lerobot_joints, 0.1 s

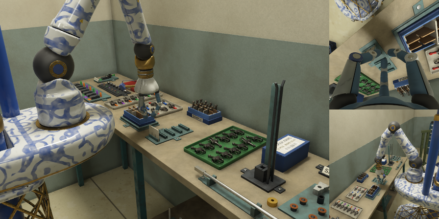R joints 5 28 15 131 -20 24 0, 396 52 87, -1 -1 -100, 89 45 -1, 19, tips 0 -17 146, 16 9 146, -15 9 147. Torso joints 523. Base. Camera -178 -898 539, 53 77 -37, 81 -58 -4
{"j1.pos": 4.6, "j2.pos": 28.5, "j3.pos": 15.4, "j4.pos": 130.6, "j5.pos": -19.7, "j6.pos": 23.5, "j7.pos": 0.4, "grip.pos": 14, "thumb_x.pos": 0.0, "thumb_y.pos": -17.2, "thumb_z.pos": 146.2, "index_x.pos": 15.6, "index_y.pos": 8.9, "index_z.pos": 146.4, "middle_x.pos": -15.2, "middle_y.pos": 8.8, "middle_z.pos": 146.6, "t1.pos": 523.3, "forward.pos": 0.0, "left.pos": 0.0, "turn_left.pos": 0.0}

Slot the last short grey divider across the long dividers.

{"j1.pos": 6.9, "j2.pos": 27.1, "j3.pos": 11.9, "j4.pos": 132.7, "j5.pos": -15.5, "j6.pos": 22.1, "j7.pos": 6.4, "grip.pos": 13, "thumb_x.pos": 0.0, "thumb_y.pos": -17.1, "thumb_z.pos": 146.1, "index_x.pos": 16.0, "index_y.pos": 8.6, "index_z.pos": 147.1, "middle_x.pos": -15.3, "middle_y.pos": 9.4, "middle_z.pos": 146.2, "t1.pos": 523.3, "forward.pos": 0.1, "left.pos": 0.2, "turn_left.pos": 0.0}
